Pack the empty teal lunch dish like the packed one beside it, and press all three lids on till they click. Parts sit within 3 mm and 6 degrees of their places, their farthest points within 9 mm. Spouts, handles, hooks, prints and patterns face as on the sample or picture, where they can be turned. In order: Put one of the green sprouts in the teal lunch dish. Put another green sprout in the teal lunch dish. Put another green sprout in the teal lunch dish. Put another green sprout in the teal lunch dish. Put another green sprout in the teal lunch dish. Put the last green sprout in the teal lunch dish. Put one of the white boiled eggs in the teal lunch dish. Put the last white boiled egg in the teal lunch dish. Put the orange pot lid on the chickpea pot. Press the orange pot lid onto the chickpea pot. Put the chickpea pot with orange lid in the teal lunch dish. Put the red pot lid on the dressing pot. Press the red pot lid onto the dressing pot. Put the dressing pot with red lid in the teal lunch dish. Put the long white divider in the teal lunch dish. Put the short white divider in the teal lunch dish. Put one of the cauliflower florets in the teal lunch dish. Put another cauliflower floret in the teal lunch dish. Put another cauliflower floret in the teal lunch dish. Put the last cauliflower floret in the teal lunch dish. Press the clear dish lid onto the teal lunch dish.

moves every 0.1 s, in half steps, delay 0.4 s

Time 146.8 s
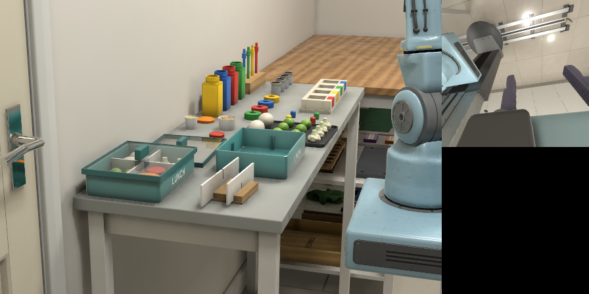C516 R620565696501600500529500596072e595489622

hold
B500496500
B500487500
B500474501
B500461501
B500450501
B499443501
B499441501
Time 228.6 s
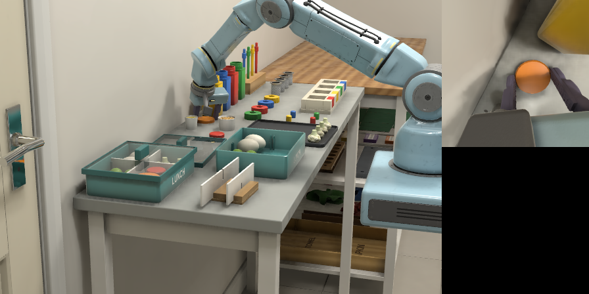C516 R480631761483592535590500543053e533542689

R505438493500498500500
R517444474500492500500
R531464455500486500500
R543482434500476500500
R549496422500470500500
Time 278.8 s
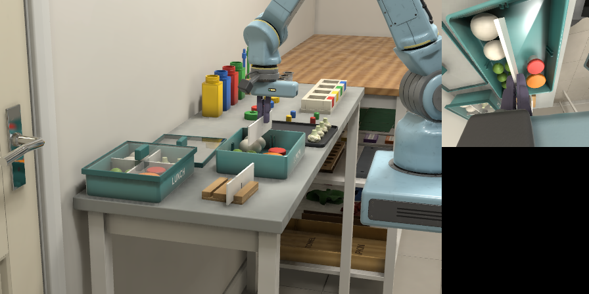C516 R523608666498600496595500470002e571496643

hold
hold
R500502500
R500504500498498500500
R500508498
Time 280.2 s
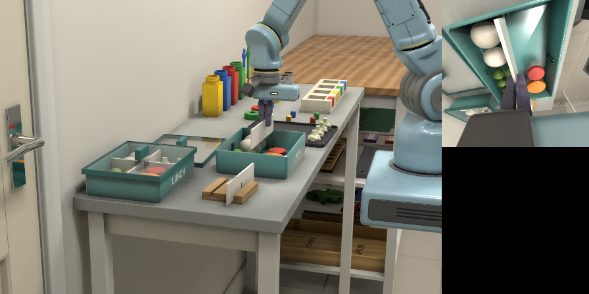C516 R523611667499600496596500471002e569497644

R500512502
R500514500
R502514500
R500514500
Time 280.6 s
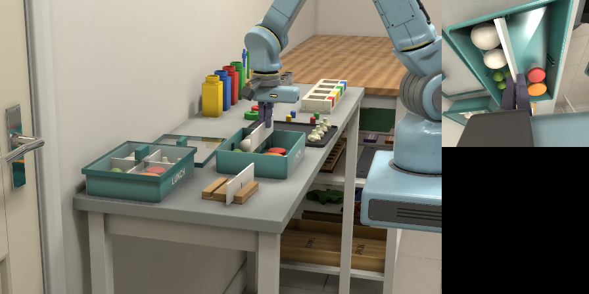C516 R523612667499600499596500471002e568498643

R500516500
R500516500
R502514500
R502514500
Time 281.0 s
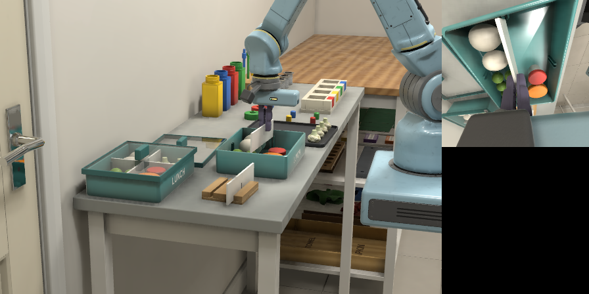C516 R523615667499600498596500471002e566498643

R500516500
R500516500
R502516500
R502514500
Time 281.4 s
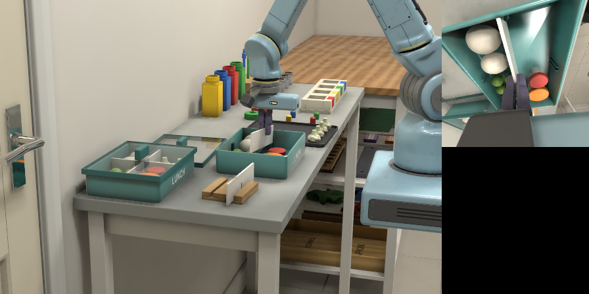C516 R523617667499600498596500471002e564500644

R500514500
R500514498
R500500500500500500500
R500500498502500500500
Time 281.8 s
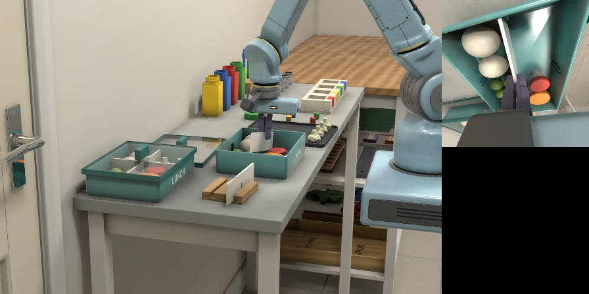C516 R523620667499600498596500471002e562501644

hold
hold
hold
hold
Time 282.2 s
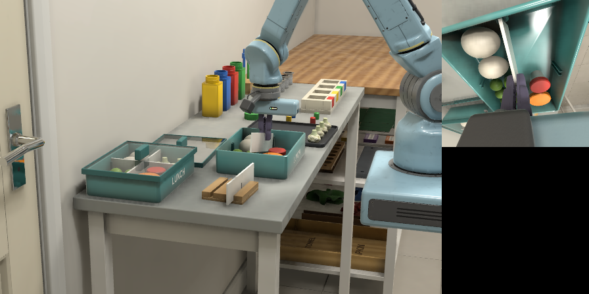C516 R523620667499600499596500471002e562501644

R500494500502500498500
R500486500
R500472500
R500458500
R500452500
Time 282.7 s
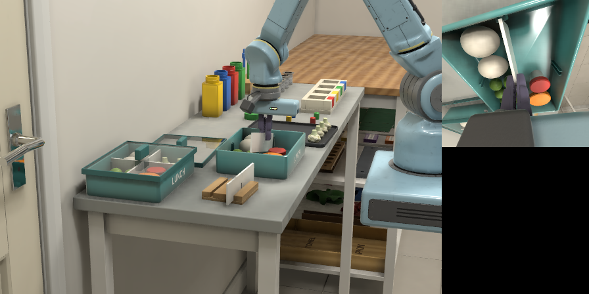C516 R523619667500600499596500471002e562501643

R500454500
R498466500
R498480500
hold
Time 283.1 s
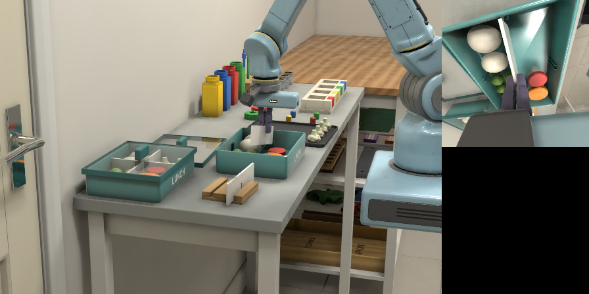C516 R523612667500600500596500471002e569497642

hold
hold
R499510496510500498500
R499520494521500494500
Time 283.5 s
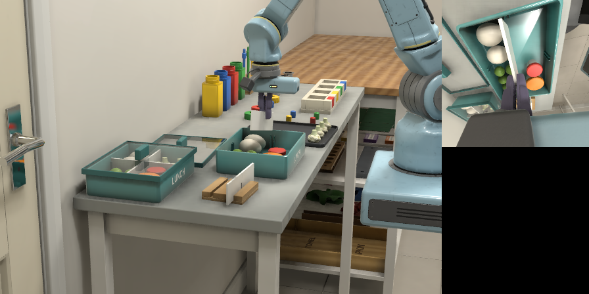C516 R523606667500600500596500471002e573495642

R500516498527500490500
R503506504523500493500
R503500504516500497500
R500500500
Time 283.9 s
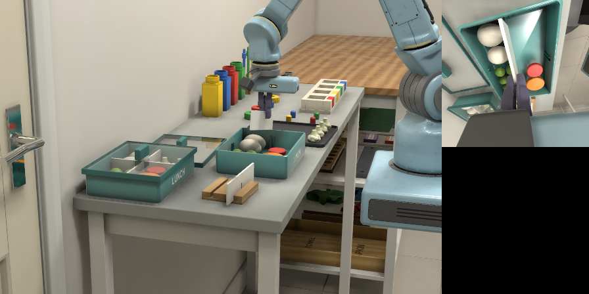C516 R523608667503600507596500471002e570497638

hold
hold
hold
R500504500
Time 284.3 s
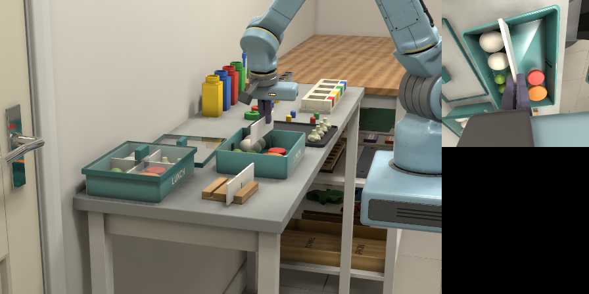C516 R523609667506598519596500470002e569499631

R500506500498500500500
R500510500
R500510500
R500510502
R501506506
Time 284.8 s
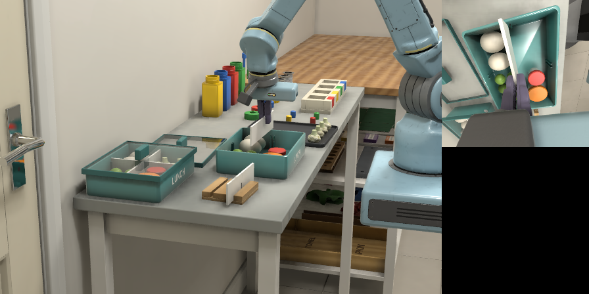C516 R523609667506598519596500470002e568499631

R503502505502500498500
R503504504505500497500
R500506500508500498500
R498506498
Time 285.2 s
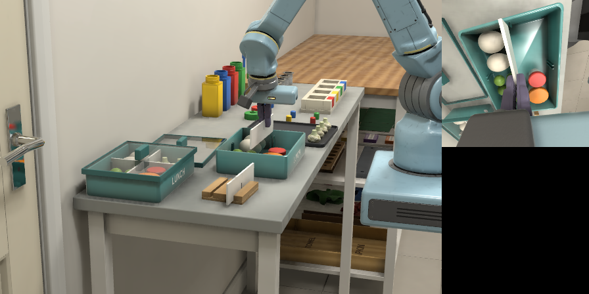C516 R523611667506598518596500470002e567500631

R500506498502500500500
R500508500
R500510500
R500512500
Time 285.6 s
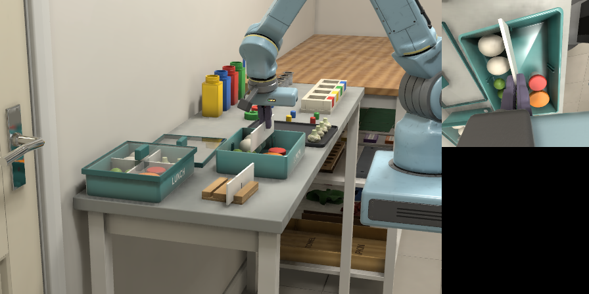C516 R523612668507597522596499471002e565501629

R500512500
R500512500
R500512500
R500510500
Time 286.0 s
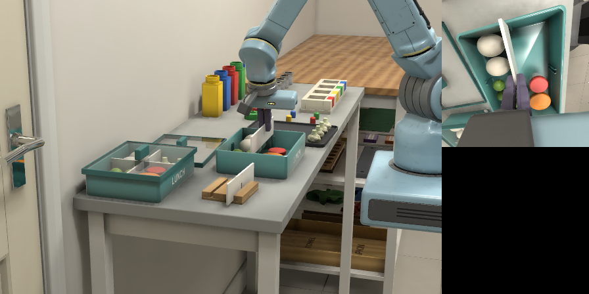C516 R523614668508597523596499470002e564502628

R500510500
R500510500
R500512500
R500512500
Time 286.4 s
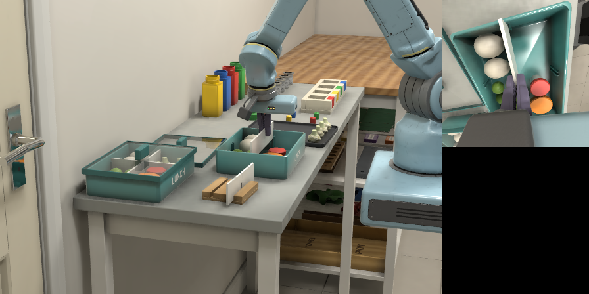C516 R523617668508597522596499470002e562504628

R500510500
R500510500
R500512500
R500512500
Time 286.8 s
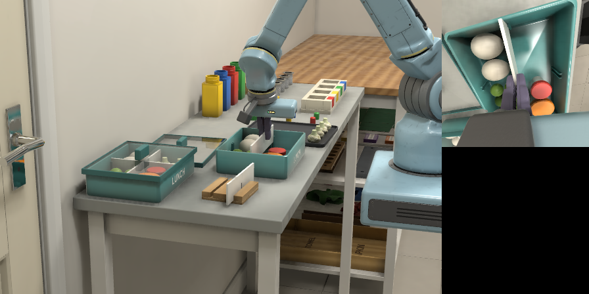C516 R523619668508597522596499470002e560505628

R500510500
R500510500
R500512500
R500510500
